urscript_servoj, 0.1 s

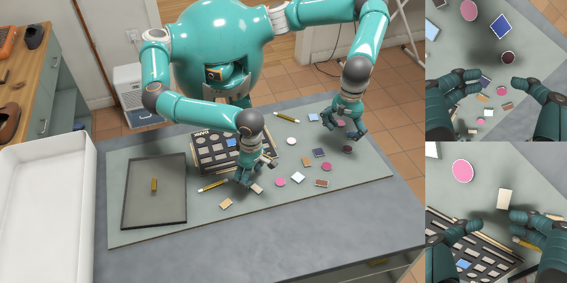R joints 115 35 -71 62 -87 95 -77, 605 -44 43, -1 1 -100, 64 -77 -2, 37, tips 0 -27 129, 12 27 130, -12 27 130. L joints 132 72 -102 89 -68 83 70, 557 257 88, 0 0 -100, 87 50 0, 42, tips 0 30 130, 12 -28 130, -12 -28 130. Torso joints 401. Base. Camera 1187 -213 877, -67 8 -74, 22 97 -10
servoj([1.9993, 0.6132, -1.2427, 1.0880, -1.5222, 1.6612, -1.3509]) # right
rq_move(181) # right
set_thumb([0.000, -0.027, 0.129]) # right
set_index([0.012, 0.027, 0.130]) # right
set_middle([-0.012, 0.027, 0.130]) # right
servoj([2.2962, 1.2514, -1.7805, 1.5516, -1.1818, 1.4416, 1.2187]) # left
rq_move(171) # left
set_thumb([0.000, 0.030, 0.130]) # left
set_index([0.012, -0.028, 0.130]) # left
set_middle([-0.012, -0.028, 0.130]) # left
set_torso([0.401])
set_base([0.000, 0.000, 0.0000])

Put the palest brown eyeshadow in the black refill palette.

servoj([2.0041, 0.5377, -1.2621, 0.9169, -1.5535, 1.6278, -1.2770]) # right
servoj([2.2968, 1.2517, -1.7802, 1.5528, -1.1813, 1.4416, 1.2198]) # left
rq_move(170) # left
set_index([0.012, -0.029, 0.130]) # left
set_middle([-0.012, -0.029, 0.130]) # left
set_base([0.000, 0.000, 0.0001])
